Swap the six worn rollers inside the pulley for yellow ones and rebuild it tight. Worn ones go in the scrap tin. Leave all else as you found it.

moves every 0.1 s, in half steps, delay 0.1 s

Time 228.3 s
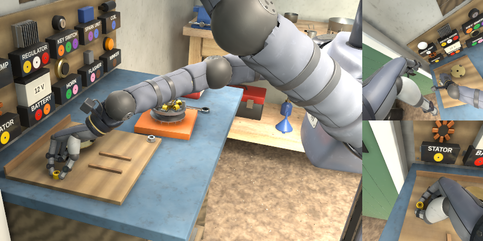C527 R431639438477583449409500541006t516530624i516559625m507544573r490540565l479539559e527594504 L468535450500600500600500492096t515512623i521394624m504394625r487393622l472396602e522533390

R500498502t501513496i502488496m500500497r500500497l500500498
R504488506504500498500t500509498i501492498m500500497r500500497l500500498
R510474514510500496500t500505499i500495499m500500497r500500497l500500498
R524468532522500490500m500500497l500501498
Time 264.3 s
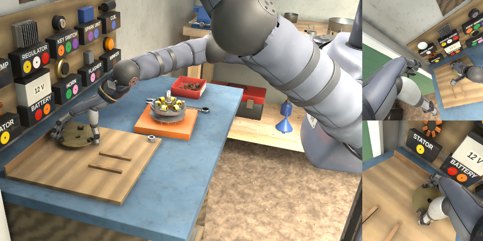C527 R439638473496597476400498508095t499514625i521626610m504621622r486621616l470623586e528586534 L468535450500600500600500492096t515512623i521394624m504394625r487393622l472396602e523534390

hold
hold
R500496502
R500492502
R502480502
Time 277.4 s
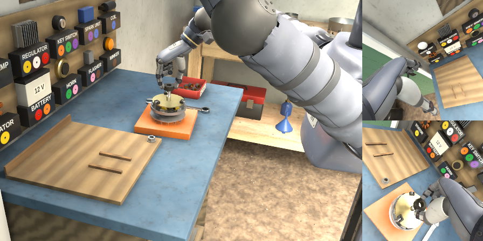C527 R495611517500600500402500482014t515527624i515566625m506545563r490543556l478541551e569569586 L468535450500600500600500492096t515512623i521394624m504394625r487393622l472396602e522533390

R502512504
R502520502
R500526500
R500530500
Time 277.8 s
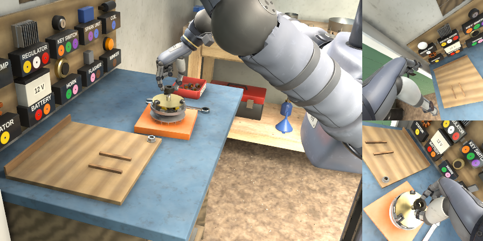C527 R495614518500600500402500482014t515527624i515566625m506545563r490543556l478541551e569570586 L468535450500600500600500492096t515512623i521394624m504394625r487393622l472396602e522533390

R500530500
R502522500
R502514500
hold
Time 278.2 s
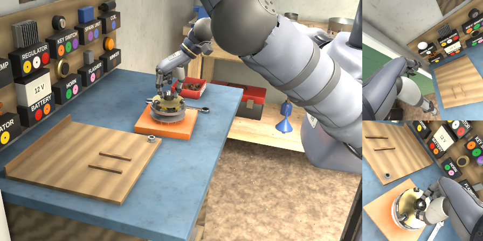C527 R495620518500600500402500482014t515527624i515566625m506545563r490543556l478541551e569573587 L468535450500600500600500492096t515512623i521394624m504394625r487393622l472396602e522533390

hold
hold
R500500500500498500500t500508498i501492498
Rt501500500i500499500
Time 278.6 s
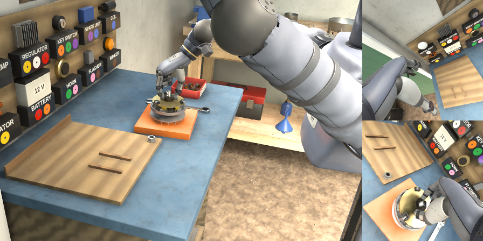C527 R495621518500600500402500482014t515527624i515566625m506545563r490543556l478541551e569573587 L468535450500600500600500492096t515512623i521394624m504394625r487393622l472396602e522533390

R500498500t500499500i500501500
R500494498t500498500i500503500
R498478494500502500500t499497500i500504500
R496464486t500495500i500505500m500499503r500499502l500499501
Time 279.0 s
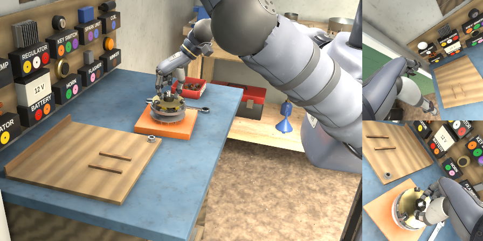C527 R495620518500600500402500481018t515524625i515569625m506545563r490543556l478541551e569573587 L468535450500600500600500492096t515512623i521394624m504394625r487393622l472396602e522533390

R486468462t500497500m500500506r500497503l501497503
R478486434500502498500m500500506r500498506l501499505e440478458
R468518412500504500500m500500506r500499504l501500503e422490442
R464546402500504500500m500499505l500500502e416506432
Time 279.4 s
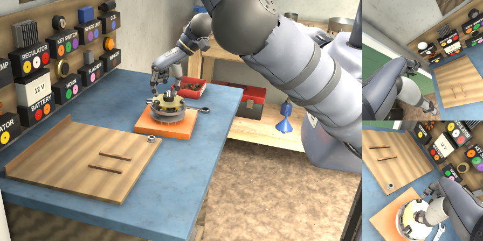C527 R491615508500600500402500483023t515521625i515573626m506544569r490540561l479539555e562570582 L468535450500600500600500492096t515512623i521394624m504394625r487393622l472396602e522533390

R468566408500504500500m500500502r500500502l500500502
R474570424m500500502
R484564450r500500502l500500502
R492550472r500500502l500500502
